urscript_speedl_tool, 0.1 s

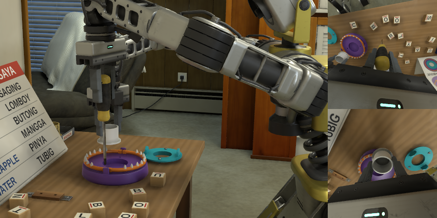R -147 422 1416, 0 100 0, 71 0 70, 51. L -128 262 1139, 3 100 -2, -56 0 -83, 31. Base. Camera 522, 0 25 97, 100 -1 0

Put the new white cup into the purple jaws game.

speedl(in_tool([-0.195, -0.103, 0.013, -0.02, 0.03, 0.00]), a=5) # right
rq_move(160) # right
speedl(in_tool([0.000, 0.000, 0.000, 0.00, 0.00, 0.00]), a=5) # left
rq_move(205) # left
set_base([0.000, 0.000, 0.00])
